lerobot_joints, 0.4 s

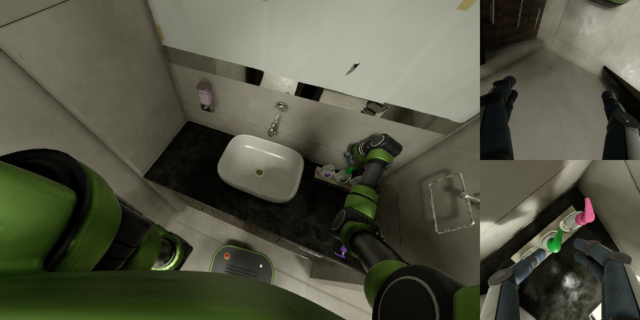R joints 20 28 74 21 -81 108, 654 -433 200, 2 -31 -95, -68 -70 22, 42, tips 0 -30 145, 12 29 146, -12 29 147. L joints 73 -3 103 -35 -106 -66, 134 593 122, 7 19 -98, -98 -19 -10, 126, tips 0 75 145, 12 -74 147, -12 -74 146. Torso joints 814. Base. Camera 100 17 955, 51 13 -85, 24 -97 0
{"right_j1.pos": 20.3, "right_j2.pos": 28.2, "right_j3.pos": 73.8, "right_j4.pos": 21.1, "right_j5.pos": -80.6, "right_j6.pos": 108.1, "right_grip.pos": 34, "right_thumb_x.pos": 0.0, "right_thumb_y.pos": -30.3, "right_thumb_z.pos": 145.4, "right_index_x.pos": 11.5, "right_index_y.pos": 28.9, "right_index_z.pos": 146.2, "right_middle_x.pos": -11.5, "right_middle_y.pos": 29.5, "right_middle_z.pos": 146.9, "left_j1.pos": 72.9, "left_j2.pos": -3.5, "left_j3.pos": 102.9, "left_j4.pos": -35.3, "left_j5.pos": -106.3, "left_j6.pos": -65.7, "left_grip.pos": 100, "left_thumb_x.pos": 0.0, "left_thumb_y.pos": 75.2, "left_thumb_z.pos": 145.4, "left_index_x.pos": 11.5, "left_index_y.pos": -74.2, "left_index_z.pos": 146.5, "left_middle_x.pos": -11.5, "left_middle_y.pos": -73.7, "left_middle_z.pos": 146.5, "t1.pos": 814.3, "forward.pos": 0.0, "left.pos": 0.0, "turn_left.pos": 0.0}

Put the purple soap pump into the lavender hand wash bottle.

{"right_j1.pos": 18.0, "right_j2.pos": 22.5, "right_j3.pos": 92.7, "right_j4.pos": 12.6, "right_j5.pos": -94.1, "right_j6.pos": 100.5, "right_grip.pos": 34, "right_thumb_x.pos": 0.0, "right_thumb_y.pos": -30.5, "right_thumb_z.pos": 145.2, "right_index_x.pos": 11.5, "right_index_y.pos": 29.7, "right_index_z.pos": 146.2, "right_middle_x.pos": -11.5, "right_middle_y.pos": 29.7, "right_middle_z.pos": 146.8, "left_j1.pos": 72.9, "left_j2.pos": -3.5, "left_j3.pos": 102.9, "left_j4.pos": -35.3, "left_j5.pos": -106.3, "left_j6.pos": -65.7, "left_grip.pos": 100, "left_thumb_x.pos": 0.0, "left_thumb_y.pos": 75.2, "left_thumb_z.pos": 145.4, "left_index_x.pos": 11.5, "left_index_y.pos": -74.5, "left_index_z.pos": 146.9, "left_middle_x.pos": -11.5, "left_middle_y.pos": -74.6, "left_middle_z.pos": 146.5, "t1.pos": 814.2, "forward.pos": 0.0, "left.pos": 0.1, "turn_left.pos": 0.0}
